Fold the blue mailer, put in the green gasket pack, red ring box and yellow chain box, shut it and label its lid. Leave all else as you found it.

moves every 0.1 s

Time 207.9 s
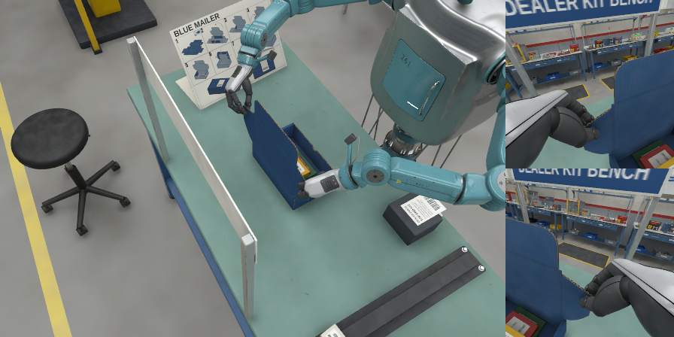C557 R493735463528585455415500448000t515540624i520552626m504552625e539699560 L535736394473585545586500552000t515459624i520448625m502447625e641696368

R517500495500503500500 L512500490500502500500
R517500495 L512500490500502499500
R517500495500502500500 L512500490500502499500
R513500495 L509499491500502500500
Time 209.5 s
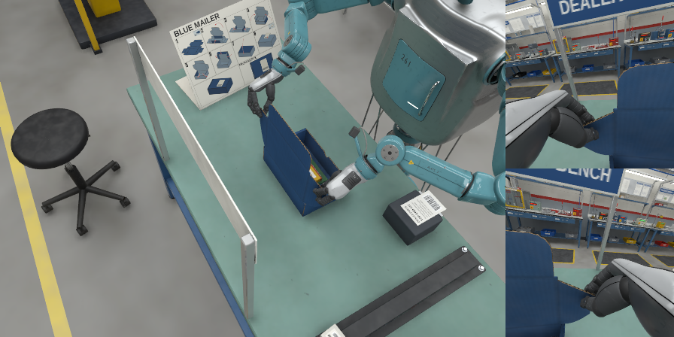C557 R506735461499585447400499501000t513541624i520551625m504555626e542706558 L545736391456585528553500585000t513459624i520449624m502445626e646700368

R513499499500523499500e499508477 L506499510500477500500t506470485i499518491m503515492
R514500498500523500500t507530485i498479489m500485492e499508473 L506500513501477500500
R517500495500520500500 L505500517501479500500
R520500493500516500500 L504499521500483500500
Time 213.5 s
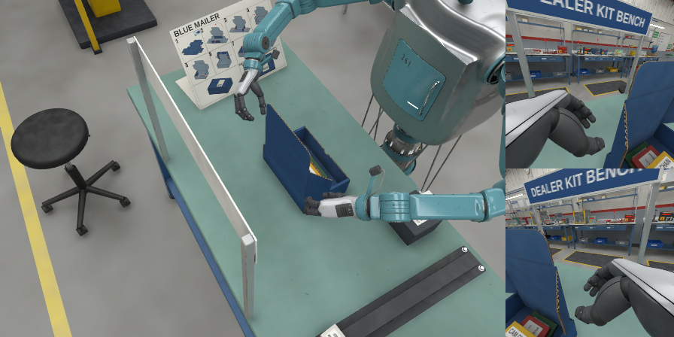C557 R502738462540571442418500443030t515524625i521569625m504570625e542703565 L544739386473571565592499539030t515476625i521431625m504431626e651699366

R508500488500498500500 L503500513500498500500
R511500485500498500500 L500499518500498500500
R512499487 L495500519
R513499489500499500500 L493500519
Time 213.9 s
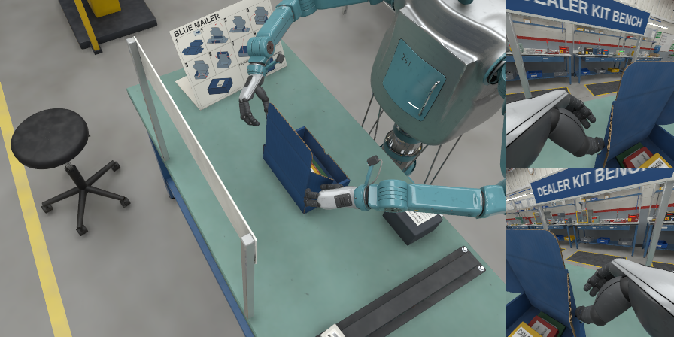C557 R506738457542571443419500441030t514524625i521569625m504570625e541703562 L543739392471571564591499541030t515476625i521431625m504431626e652698366

R512500489t501500500 L495500519
R511500487 L495499519
R510500486 L492500518
R508500485 L490500517t503500499
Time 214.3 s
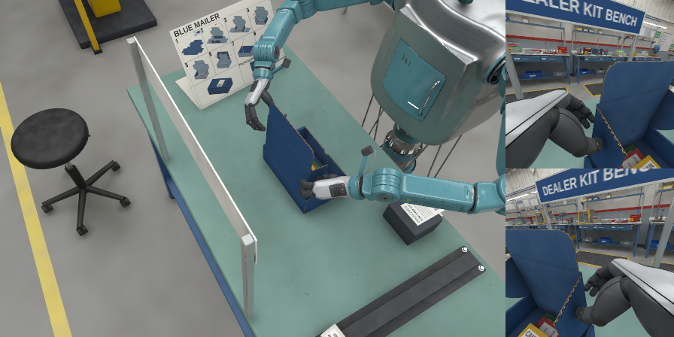C557 R511738451542571443420500440031t513523625i521569625m504570625e541704560 L540739400471571564591499541029t513475625i521431625m504431626e648699367

R507500484t503502499 L488500515
R505500488 L490500511t504501500
L494500506
Lt504500501
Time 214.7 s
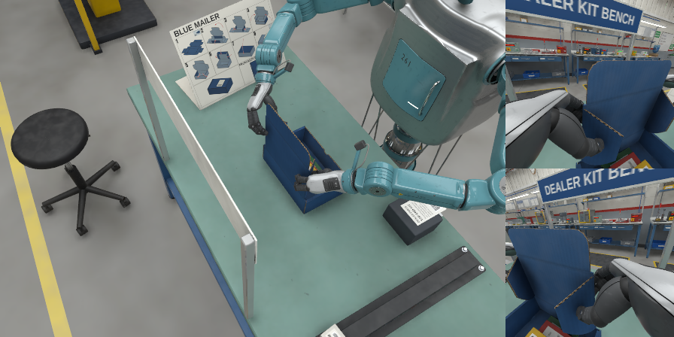C557 R512738448542571444420500440029t514525624i521569625m504570625e540704557 L537739404472571565591499541031t514477624i521431625m504431626e645699368

Rt504500501
Rt504498501 Lt503500500m501501500
R501501498t502498501i500495500m500495500 L499500502t501500500i500504500m501506500
R502501497t501498500 L499500503m500506500
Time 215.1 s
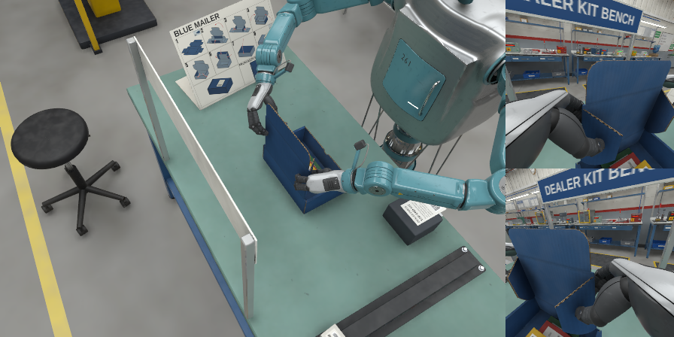C557 R512738447542571443420500440029t514523624i521567625m504567625e540704556 L537739405472571565591499541029t514477624i521433625m504434626e644699368

R502501496i500495500m500495500 L498501503i500505500m500506500e497497500
R502500496i500495500m500495500 L497501503i500505500m500506500
R501500496i500501500m500495500 L496500503i500505500m500506500
R501501496m500495500 L497500503t501499500i500505500m500501499
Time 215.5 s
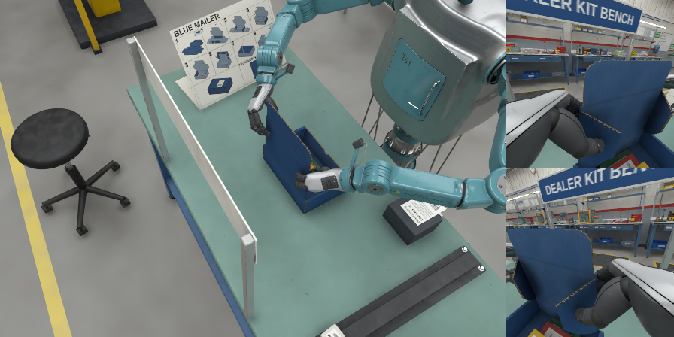C557 R513738446542571443420500440026t513522624i521564625m504561625e540704555 L536739406471571564591499541023t514478625i521438625m504440626e643699369

R501501496i500502500m500495500 L497500502i500505500
R501500496m500495500 L497501502t501497500i500501500m500502500
R500500497t502506499i500496499m500499499 L497501502t502488498i500505498m500505499
R500501497t503516497i499491497m500497498 Lt503479495i499510496m500508498
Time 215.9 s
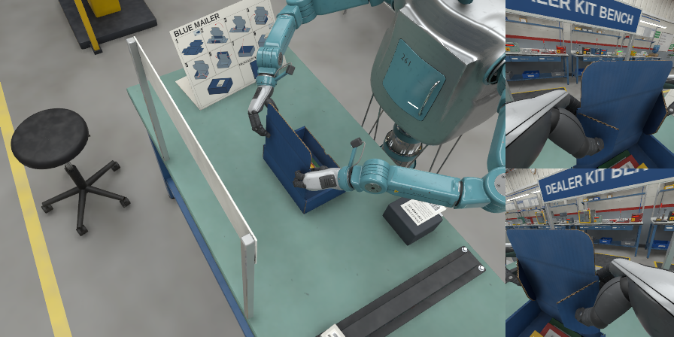C557 R513738445542571444420500440023t514523624i521563625m504558625e540705554 L535739406472571565591499541017t514474624i521442625m504443625e642699369

Rt503524494i499486496m501495497 L498500500t503476492i499513494m500508496
Rt503522494i499488496m501493497 Lt502481494i499512495
Rt501510498i500493499 Lt501490497i500510497m500506498
Rt500504499i500494498m500493498 Lt500494499i500507498m501504499
